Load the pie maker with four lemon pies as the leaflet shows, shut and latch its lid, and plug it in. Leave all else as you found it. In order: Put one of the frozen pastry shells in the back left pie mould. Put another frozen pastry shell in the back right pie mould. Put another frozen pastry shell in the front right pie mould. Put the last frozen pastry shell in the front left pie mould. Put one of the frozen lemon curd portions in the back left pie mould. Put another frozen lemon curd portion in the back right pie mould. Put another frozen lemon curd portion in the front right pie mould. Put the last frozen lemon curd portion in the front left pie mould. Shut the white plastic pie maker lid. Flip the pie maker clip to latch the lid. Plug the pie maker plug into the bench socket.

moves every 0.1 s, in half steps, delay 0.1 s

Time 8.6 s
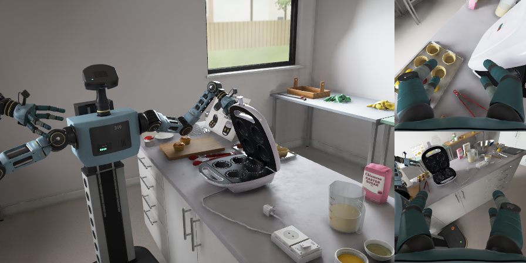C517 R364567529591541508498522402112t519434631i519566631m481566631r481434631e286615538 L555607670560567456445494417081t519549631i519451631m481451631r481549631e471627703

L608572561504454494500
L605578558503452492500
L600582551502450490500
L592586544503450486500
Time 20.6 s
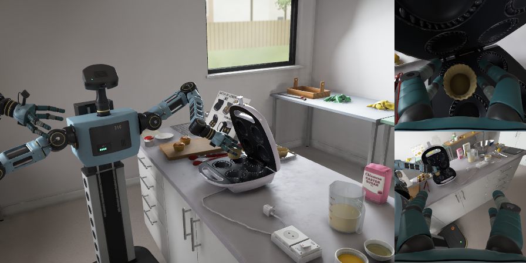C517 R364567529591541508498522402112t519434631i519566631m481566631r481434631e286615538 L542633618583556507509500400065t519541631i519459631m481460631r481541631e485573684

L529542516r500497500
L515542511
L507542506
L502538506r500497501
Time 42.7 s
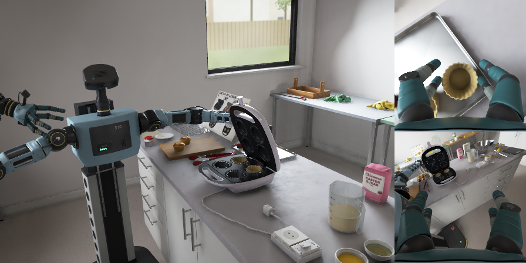C517 R364567529591541508498522402112t519434631i519566631m481566631r481434631e286615538 L591656657552585490481500402067t519541631i519458631m481456631r481543631e490608688

L498488501t500500501i500501500m500503500r500498500
L497470503t500503500i500497500m500502500
L495442509m500502500
L489416520m500503500
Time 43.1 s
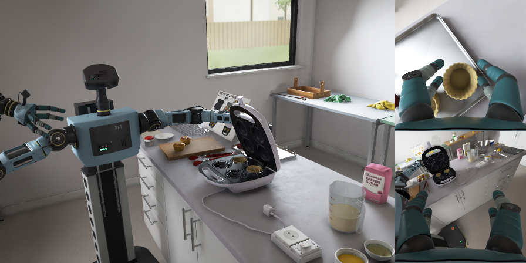C517 R364567529591541508498522402112t519434631i519566631m481566631r481434631e286615538 L591655657552585490481500402060t519539632i519463631m481458631r481542631e490608688

L476396530r500497500
L455388538500500500500i500499500
L431394542m500504500r500496500
L408408543501500502500
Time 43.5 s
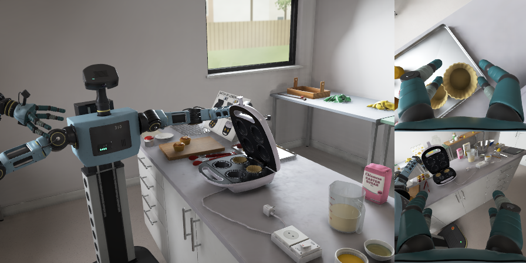C517 R364567529591541508498522402112t519434631i519566631m481566631r481434631e286615538 L588640661552585489481499402065t519541631i519460631m481458631r481542631e488611690

L389422545r500496500
L377432543502498504500m500504500
L370440536r500495500
L366444522
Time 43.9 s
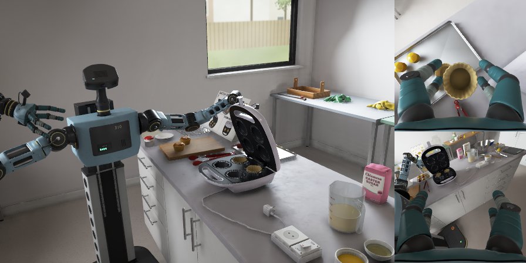C517 R364567529591541508498522402112t519434631i519566631m481566631r481434631e286615538 L572626667552585489481499402065t519541631i519460631m481458631r481542631e482621695

L364450503502496504500m500505500e462524527
L365452483e463502535
L367458463502496504500e463480542
L369462447500496504500r500495500e472472536
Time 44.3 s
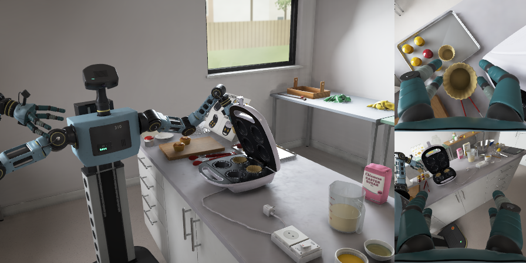C517 R364567529591541508498522402112t519434631i519566631m481566631r481434631e286615538 L551618669553584490482500402065t519541631i519460631m481459631r481541631e476626699

L377468430500496504500e483468527
L386476416500496504500e495456519
L399482399500496504500m500505500e511444511
L409490388499496503500e528438495
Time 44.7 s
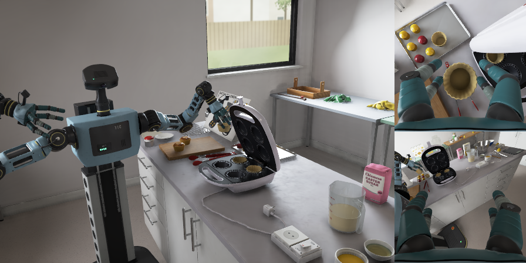C517 R364567529591541508498521402112t519434631i519566631m481566631r481434631e286615538 L531612659553585492485500401065t519541631i519460631m481459631r481541631e472622704

L424498376e546434476
L437506370e562442456
L453514363e573444437
L469520361499504503500e573446426
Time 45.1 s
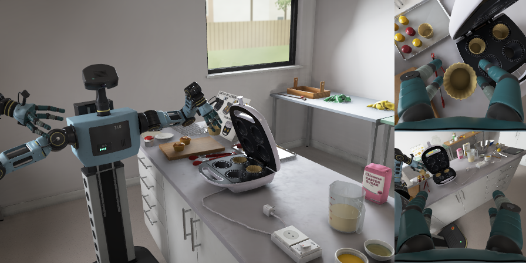C517 R363567529591541507498522402112t519434631i519566631m481566631r481434631e286615538 L518611640553585493487500401065t519541631i519460631m481459631r481541631e478612702

L487526360e571440420
L500530361498506501500
L514536364497508499500
L529542368497510499500e537440423
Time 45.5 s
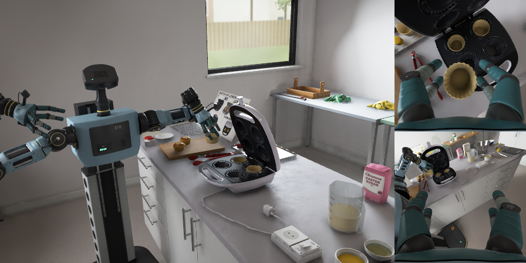C517 R364567529591541507498522402112t519434631i519566631m481566631r481434631e286615538 L515614618552585493486500401065t519541631i519460631m481460631r481541631e489603690

L546548377497512499500e530442427
L559550384497514499500e522444430
L567552391497516499500e516444430
L569552397497516499500
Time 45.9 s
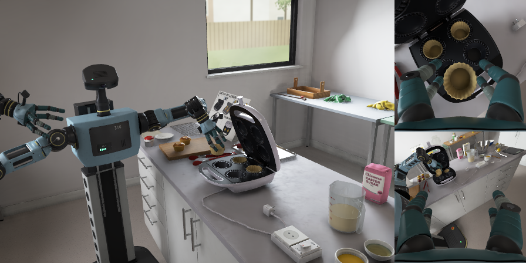C517 R364567529591541507498522402112t519434631i519566631m481566631r481434631e286615538 L522622597551585490481500402065t519541631i519460631m481460631r481540631e495593677

L562546411497514497500
L550536429497512497500e506466441
L534524451e502474458
L520512474
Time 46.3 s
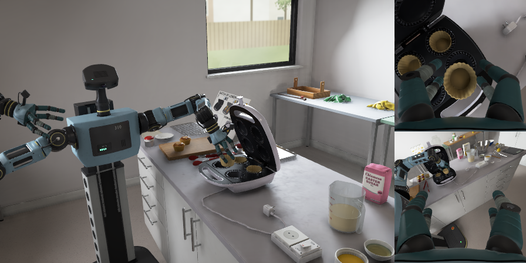C517 R364567528591541507498522402112t519434631i519566631m481566631r481434631e286615538 L532630581551585487474500404065t519541631i519460631m481460631r481540631e497585665

hold
hold
hold
Lm500503500r500496499
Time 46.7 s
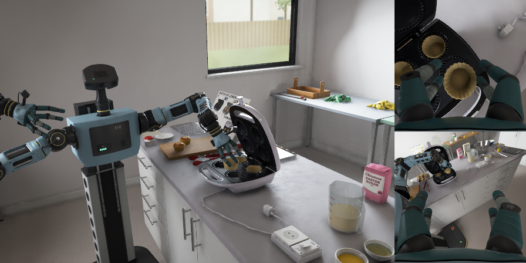C517 R364567529591541508498522402112t519434631i519566631m481566631r481434631e286615538 L535631578551585485472500404065t519541631i519460631m481460631r481540631e497583662

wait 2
L499500503r500496500
hold
L502500504
Lr500497500
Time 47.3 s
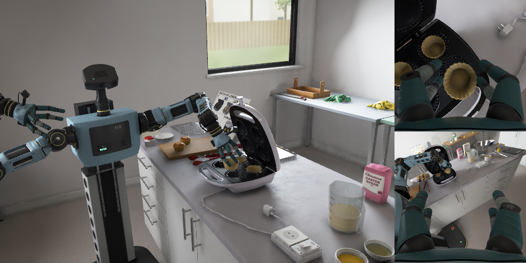C517 R364567529591541508498522402112t519434631i519566631m481566631r481434631e286615538 L535631578551585484472499404065t519541631i519460631m481460631r481540631e497584663

hold
hold
Lr500497501
L499500503
